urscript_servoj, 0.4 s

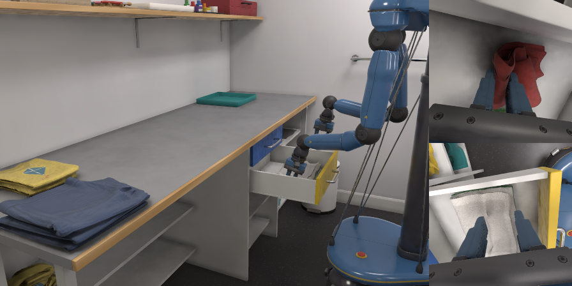R joints -3 -15 117 -1 -92 -88, 376 -202 682, 18 0 -98, -98 -1 -18, 44. L joints -22 -2 79 -12 -65 -63, 448 113 549, 28 9 -96, 96 1 28, 22. Torso joints 567. Base. Camera -25 1768 1273, 45 -85 -29, -89 -46 -2
servoj([-0.0519, -0.2691, 2.0501, -0.0091, -1.6050, -1.5286]) # right
rq_move(135) # right
servoj([-0.3822, -0.0275, 1.3806, -0.2078, -1.1287, -1.0952]) # left
rq_move(196) # left
set_torso([0.567])
set_base([0.000, 0.000, 0.0000])

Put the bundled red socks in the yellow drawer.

servoj([-0.3784, -0.0222, 1.3869, -0.1785, -1.1907, -1.1180]) # left
rq_move(130) # left
set_base([0.000, 0.000, 0.0002])
